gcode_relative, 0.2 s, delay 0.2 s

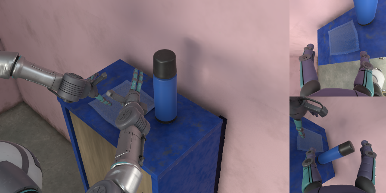R 403 -104 1451, 63 76 -18, 50 -22 84, 83, tips 0 -50 96, 8 49 97, -8 49 97. L 404 35 1363, 71 27 -65, -19 -82 -54, 83, tips 0 50 96, 8 -49 97, -8 -49 97. Camera -72 -696 2088, 50 56 -66, 71 -70 -6

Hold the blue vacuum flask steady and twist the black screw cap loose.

T1 G91 G1 X17.4 Y11.6 Z-3.6 A13.8 B7.7 C-12.1 S83.2
T2 G91 G1 X19.1 Y-12.3 Z-22.0 A-8.9 B-9.0 C-5.1 S83.2
